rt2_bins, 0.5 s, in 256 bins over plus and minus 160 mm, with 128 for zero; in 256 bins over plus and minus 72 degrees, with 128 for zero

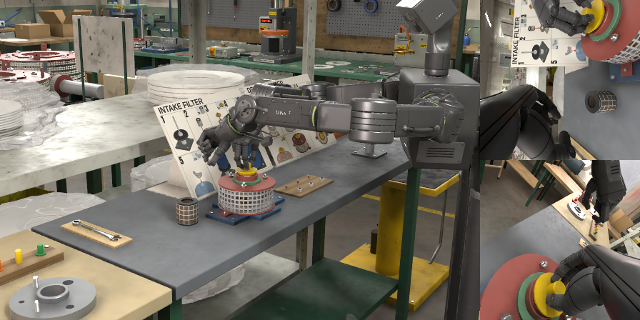R 551 85 132, 0 0 -100, 52 86 0, 14, tips 13 25 105, 19 50 105, 4 53 105, -9 36 47, -18 35 43. L 639 258 182, 52 25 -82, -42 91 0, 11, tips 15 -23 90, 15 -56 92, 6 -37 62, -8 -34 56, -18 -33 50. Base. Camera 388 1690 614, 11 -95 -28, -99 -12 1

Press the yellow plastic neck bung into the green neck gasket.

0 128 128 115 128 128 128 254 128 128 128 128 128 128 128 128 128 128 128 128 128 128 128 128 128 128 128 128 128 221 128 128 128 128 128 128 128 128 128 128 128 128 128 128 128 128 128 128
